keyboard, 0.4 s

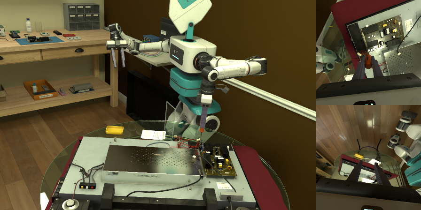R -213 580 1837, 20 82 -54, 93 0 36, 46. L 264 673 1274, 0 100 0, -17 0 -99, 23. Base. Camera 888, 3 42 91, 100 -6 0

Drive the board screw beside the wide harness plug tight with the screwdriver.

L> f8 e9 x22
